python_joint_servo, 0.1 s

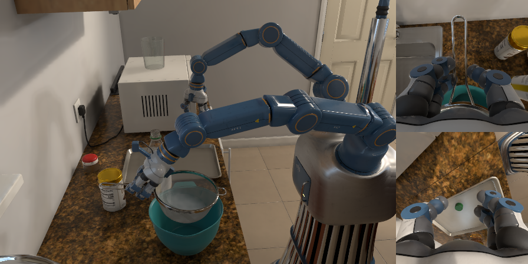R joints 1 42 -8 74 -17 56 -144, 591 -267 156, 11 0 -99, -82 57 -9, 44, tips 0 -34 116, 15 32 118, -15 33 117. L joints 12 59 -1 34 -8 41 74, 779 346 220, 68 0 -73, 0 -100 0, 16, tips 0 20 115, 17 -19 117, -17 -19 118. Torso joints 251. Camera 656 1132 770, -5 -89 -45, -100 7 -2
right.servo_j([0.014, 0.726, -0.139, 1.300, -0.290, 0.984, -2.519])
right.gripper.move(0.044)
right.move_thumb(0.000, -0.034, 0.116)
right.move_index(0.015, 0.032, 0.118)
right.move_middle(-0.015, 0.033, 0.117)
left.servo_j([0.201, 1.035, -0.020, 0.594, -0.131, 0.708, 1.292])
left.gripper.move(0.016)
left.move_thumb(0.000, 0.020, 0.115)
left.move_index(0.017, -0.019, 0.117)
left.move_middle(-0.017, -0.019, 0.118)
torso.move(0.251)

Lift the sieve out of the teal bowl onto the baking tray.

right.servo_j([0.016, 0.726, -0.138, 1.299, -0.290, 0.991, -2.522])
left.servo_j([0.186, 1.033, -0.024, 0.523, -0.130, 0.785, 1.296])
left.gripper.move(0.001)
left.move_thumb(0.000, 0.009, 0.110)
left.move_index(0.014, -0.011, 0.113)
left.move_middle(-0.015, -0.009, 0.112)
